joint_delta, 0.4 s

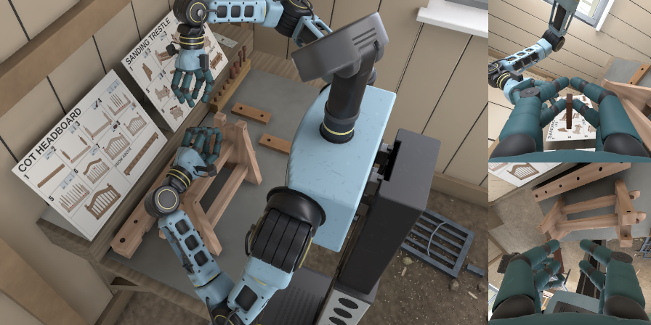R joints 95 42 -74 97 -65 93 -14, 446 -89 427, -14 39 -91, -29 -90 -34, 28, tips 19 -22 131, 19 22 131, -19 22 131, -19 -23 131. L joints 6 19 -15 126 101 -68 -30, 356 -15 404, -5 -100 4, -40 -2 -92, 0, tips 19 8 131, 19 -8 131, -19 -11 128, -19 10 128. Torso joints 815. Base. Camera -14 578 1201, 26 -55 -80, -91 -42 0

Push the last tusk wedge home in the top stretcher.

R424587550529569367548500i500500500m500500500r500499500 L533580625424658418685501t500500500i500500500m500515492r500485492
